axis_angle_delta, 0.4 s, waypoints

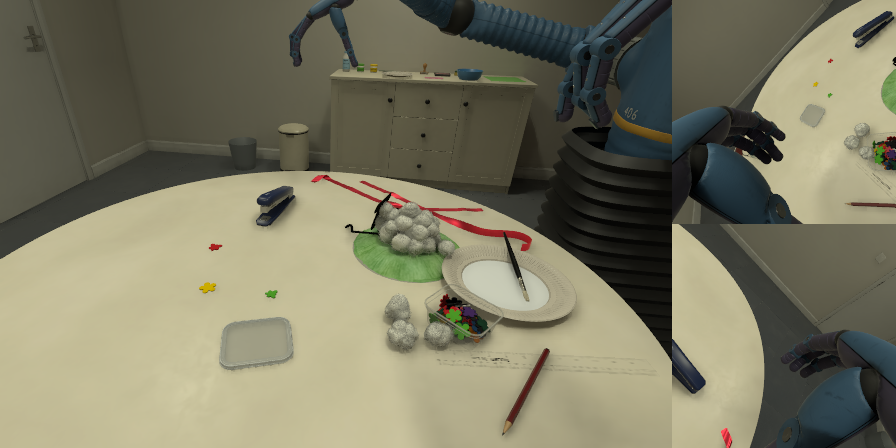R 874 127 338, 0 0 -100, 100 0 0, 116, tips 15 -27 139, 23 111 142, 6 111 142, -11 111 137. L 476 706 365, 0 0 -100, -100 0 0, 111, tips 15 27 139, 20 -111 142, 5 -86 139, -11 -94 138. Camera 692 1078 433, 13 -87 -48, -99 -16 2

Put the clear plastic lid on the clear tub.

right position: 0.0 0.0 0.0; rotation: 0.84 -0.52 -0.13 0.1
left position: 0.0 0.0 0.0; rotation: 0.74 -0.65 0.19 0.1; gripper: 8.5; thumb: 0.0 0.0 0.0; index: -0.5 0.0 0.0; middle: 0.1 5.2 -5.7; ring: 0.2 6.2 -6.6
